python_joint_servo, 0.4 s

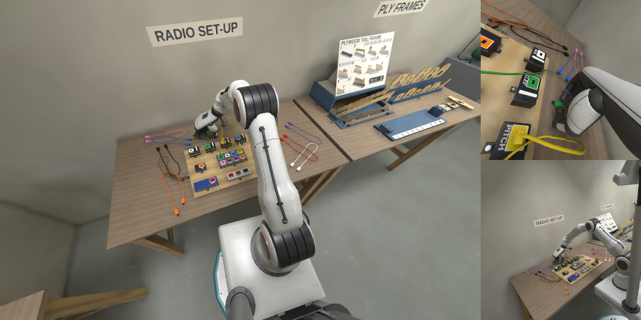R joints -3 46 80 -117 -61 91, 717 165 -3, 4 -1 -100, 21 98 0, 5, tips 24 47 155, 25 85 155, 9 62 104, -14 57 93, -30 56 84. Torso joints 508. Base. Camera 13 139 715, 57 -15 -81, -25 -97 0
arm.servo_j([-0.051, 0.801, 1.388, -2.043, -1.058, 1.594])
arm.gripper.move(0.005)
arm.move_thumb(0.024, 0.047, 0.155)
arm.move_index(0.025, 0.085, 0.155)
arm.move_middle(0.009, 0.062, 0.104)
arm.move_ring(-0.014, 0.057, 0.093)
arm.move_little(-0.030, 0.056, 0.084)
torso.move(0.508)
base.move(0.000, 0.000, 0.000)

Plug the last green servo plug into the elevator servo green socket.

arm.servo_j([-0.049, 0.828, 1.333, -2.048, -1.164, 1.586])
arm.move_thumb(0.024, 0.048, 0.155)
arm.move_index(0.024, 0.087, 0.158)
arm.move_middle(0.009, 0.062, 0.105)
